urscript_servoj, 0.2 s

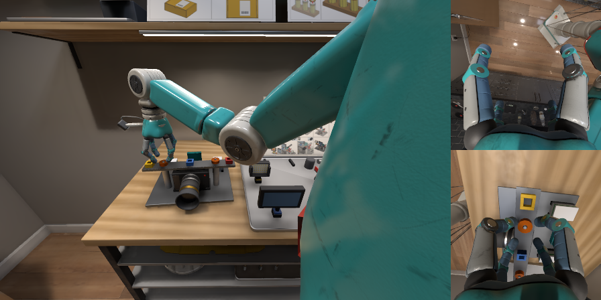R joints 39 15 0 75 17 -111 97, 533 -300 141, 3 2 -100, 1 -100 -2, 41, tips 0 -28 123, 27 0 123, 0 27 123, -28 0 123. L joints 157 90 -122 91 -52 116 -63, 325 425 627, 0 0 -100, 0 -100 0, 126, tips 0 73 123, 73 0 123, 0 -73 123, -73 0 123. Torso joints 663. Base. Head -55 28. Camera 129 -74 386, 51 -72 -47, -82 -57 0
servoj([0.6811, 0.2550, 0.0077, 1.3148, 0.3005, -1.9452, 1.7005]) # right
rq_move(172) # right
set_thumb([0.000, -0.028, 0.123]) # right
set_index([0.027, 0.000, 0.123]) # right
set_middle([0.000, 0.027, 0.123]) # right
set_ring([-0.028, 0.000, 0.123]) # right
servoj([2.7352, 1.5691, -2.1251, 1.5834, -0.9162, 2.0165, -1.0970]) # left
rq_move(0) # left
set_thumb([0.000, 0.073, 0.123]) # left
set_index([0.073, 0.000, 0.123]) # left
set_middle([0.000, -0.073, 0.123]) # left
set_ring([-0.073, 0.000, 0.123]) # left
set_torso([0.663])
set_base([0.000, 0.000, 0.0000])
set_head([-0.9604, 0.4902])

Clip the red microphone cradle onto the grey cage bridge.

servoj([0.5415, 0.2957, 0.0318, 1.5657, 0.3415, -1.8801, 1.6032]) # right
rq_move(125) # right
set_thumb([0.000, -0.038, 0.123]) # right
set_index([0.038, 0.000, 0.123]) # right
set_middle([0.000, 0.038, 0.123]) # right
set_ring([-0.038, 0.000, 0.123]) # right
servoj([2.7368, 1.5692, -2.1246, 1.5852, -0.9154, 2.0170, -1.0948]) # left
